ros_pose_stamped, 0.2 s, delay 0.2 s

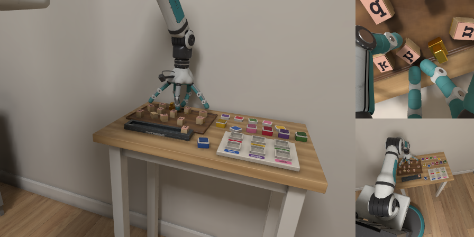R 686 111 32, -1 0 -100, 82 57 -1, 31, tips 0 -39 147, 112 -36 129, 9 13 147, -9 13 146, -112 -36 129. Base. Camera 18 -550 328, 66 66 -36, 72 -69 4
pose: {position: {x: 0.6858, y: 0.1114, z: 0.0322}, orientation: {x: -0.463, y: -0.886, z: 0.003, w: 0.003}}
gripper: {position: 0.0310}
thumb: {thumb_x: 0.0000, thumb_y: -0.0385, thumb_z: 0.1466}
index: {index_x: 0.1119, index_y: -0.0365, index_z: 0.1291}
middle: {middle_x: 0.0090, middle_y: 0.0132, middle_z: 0.1465}
ring: {ring_x: -0.0093, ring_y: 0.0130, ring_z: 0.1462}
little: {little_x: -0.1119, little_y: -0.0365, little_z: 0.1291}
base: {forward: 0.0000, left: 0.0000, turn_left: 0.000}

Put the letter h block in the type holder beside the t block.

pose: {position: {x: 0.6854, y: 0.1118, z: 0.0287}, orientation: {x: -0.463, y: -0.886, z: 0.003, w: 0.003}}
gripper: {position: 0.0244}
thumb: {thumb_x: 0.0000, thumb_y: -0.0325, thumb_z: 0.1476}
index: {index_x: 0.1115, index_y: -0.0360, index_z: 0.1296}
middle: {middle_x: 0.0070, middle_y: 0.0092, middle_z: 0.1455}
ring: {ring_x: -0.0073, ring_y: 0.0100, ring_z: 0.1462}
little: {little_x: -0.1115, little_y: -0.0360, little_z: 0.1296}
base: {forward: 0.0001, left: 0.0001, turn_left: 0.000}
